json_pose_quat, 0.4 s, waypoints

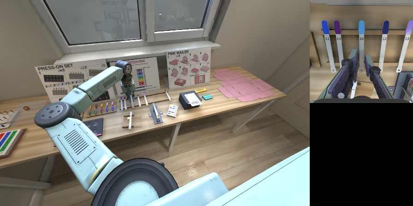R 781 -54 54, -1 0 -100, -10 -100 0, 14. Base. Camera 230 -28 590, 63 -24 -74, -35 -94 0
{"arm": {"position": [0.781, -0.054, 0.054], "rotation": [0.002, 0.999, -0.048, -0.003], "gripper": 0.014}, "base": [0.000, 0.000, 0.000]}

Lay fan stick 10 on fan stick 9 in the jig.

{"arm": {"position": [0.780, -0.054, 0.031], "rotation": [0.001, 0.999, -0.048, 0.000]}}
